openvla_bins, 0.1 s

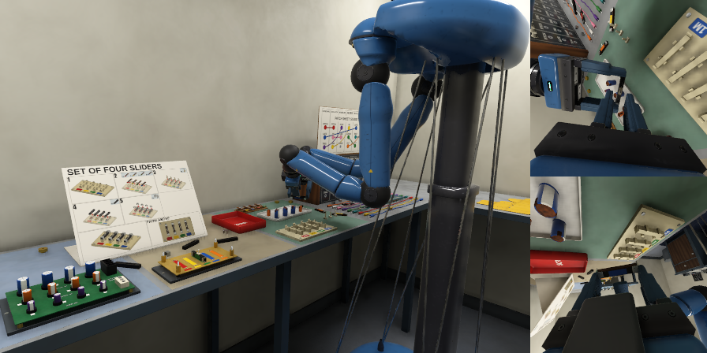R 140 74 1395, -22 80 -56, 96 7 -28, 66. L 129 56 1363, 19 60 78, -22 80 -56, 22. Base. Camera 408, 2 -99 -15

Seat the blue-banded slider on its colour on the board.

128 128 128 128 128 128 154 130 133 134 128 128 128 58 128 128 128
